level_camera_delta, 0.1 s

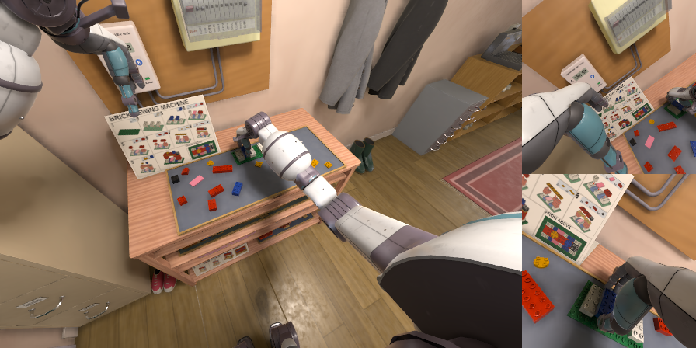R -81 671 697, -1 100 0, -42 -1 91, 57, tips 22 20 153, 34 97 154, 9 97 154. L -324 247 457, 0 100 0, 33 0 -94, 119, tips 22 14 152, 30 -130 154, 6 -130 154. Camera 1496, 0 78 62, 100 0 0

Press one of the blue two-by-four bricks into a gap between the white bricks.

R500506500500500500485t503537491i499481497m499481495 L500500500
